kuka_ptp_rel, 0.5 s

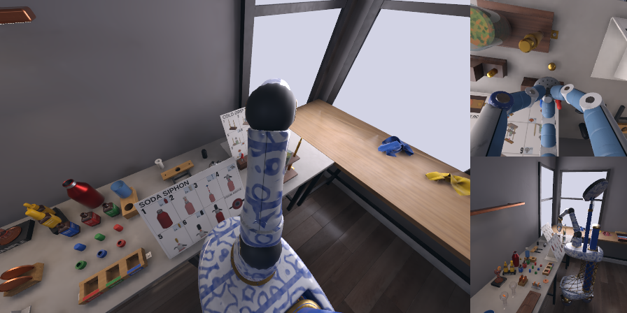R joints 29 23 -17 100 9 58 -118, 394 -304 231, 1 2 -100, 37 93 2, 9, tips 0 -13 147, 10 6 147, -11 6 146. Torso joints 587. Base. Camera 6 110 789, 56 -35 -75, -53 -85 0

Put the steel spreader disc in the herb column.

PTP_REL {A1 9.04, A2 3.25, A3 -4.79, A4 -10.32, A5 4.15, A6 8.44, A7 -7.98}
GRIP(0.0)
